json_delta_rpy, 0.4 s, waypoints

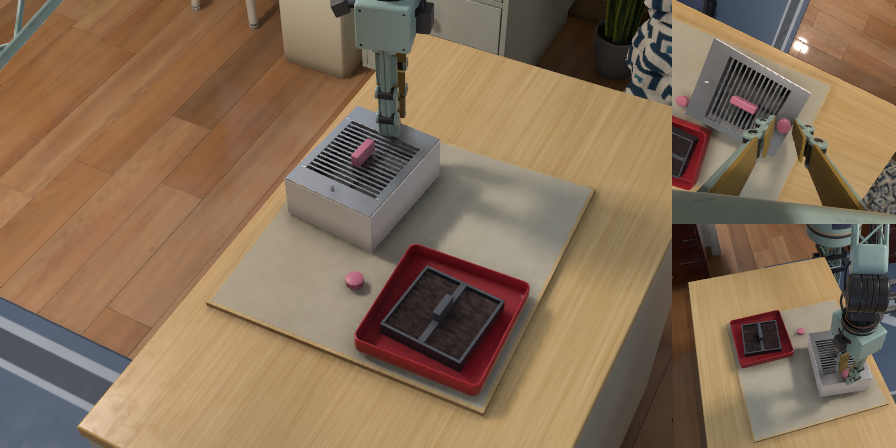R 975 -305 920, 0 0 -100, 96 28 0, 35. Camera -131 -905 2001, 58 37 -73, 50 -86 -5

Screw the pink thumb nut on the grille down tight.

{"arm": {"position": {"x": -0.3, "y": 0.3, "z": 0.3}, "rotation": {"roll": 0.0, "pitch": 0.0, "yaw": -0.2}, "grip": 0.12}}
